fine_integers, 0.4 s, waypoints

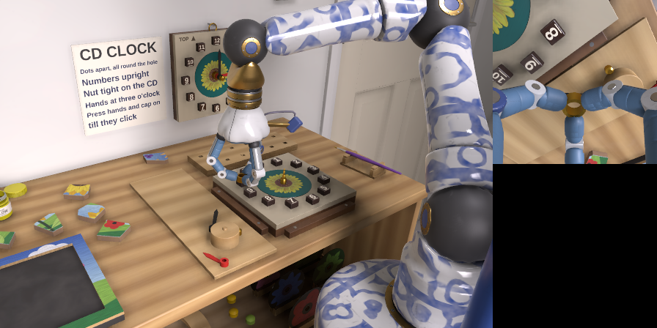R 397 152 94, -1 1 -100, -40 92 1, 16, tips 0 -17 132, 14 7 132, -14 7 132. Base. Camera -166 559 489, 71 -53 -46, -58 -81 3
39705,15233,9407,6446,-30697,-184,1578,0,-1674,13173,1375,709,13189,-1364,729,13195,0,0,0

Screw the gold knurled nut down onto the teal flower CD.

40548,11306,9388,14748,-27733,-126,84,0,-1282,12950,718,401,12795,-719,398,12797,0,13,1
